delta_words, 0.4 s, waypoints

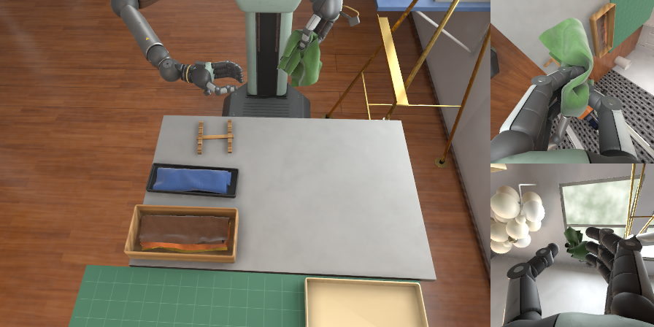R -62 847 865, 95 -4 -30, 30 -1 96, 40, tips 0 -30 145, 23 28 147, 0 28 147, -23 28 147. L 144 685 840, -49 79 -36, -43 -58 -69, 0, tips 0 8 144, 23 7 143, 0 -8 150, -23 4 143. Base. Camera 1870, -3 84 54, 100 4 0

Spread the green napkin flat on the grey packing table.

R right 23 up 10 near 2 tipnear 1 tipright 4 open 1t500500500i500499500m500500500r500500500 L right 1 down 3 tipnear 6 cw 10 tipright 5t500485492i500501500m500516493r500501500 B500500500
